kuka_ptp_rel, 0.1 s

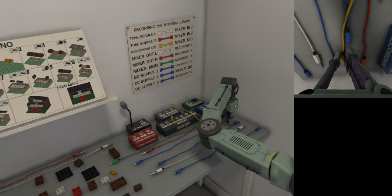R joints 4 84 75 77 -82 -92 31, 682 -446 21, 0 -19 -98, 94 -34 6, 13. Torso joints 580. Base. Camera 226 595 706, 66 -61 -43, -70 -71 -8

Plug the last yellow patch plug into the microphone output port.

PTP_REL {A1 0.05, A2 0.25, A3 -0.25, A4 -0.03, A5 -0.16, A6 -0.29, A7 -0.04}
GRIP(7.2)
